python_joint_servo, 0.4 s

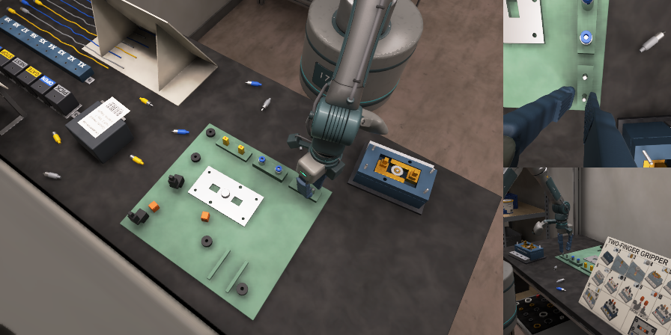R joints -13 37 106 -1 36 -60, 554 118 56, 1 -1 -100, -96 29 -1, 22. Torso joints 220. Base. Camera 948 195 810, -41 -27 -87, -53 85 -1
arm.servo_j([-0.226, 0.654, 1.851, -0.016, 0.629, -1.041])
arm.gripper.move(0.022)
torso.move(0.220)
base.move(0.000, 0.000, 0.000)

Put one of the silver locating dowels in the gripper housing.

arm.servo_j([-0.236, 0.660, 1.847, -0.018, 0.628, -1.030])
arm.gripper.move(0.016)
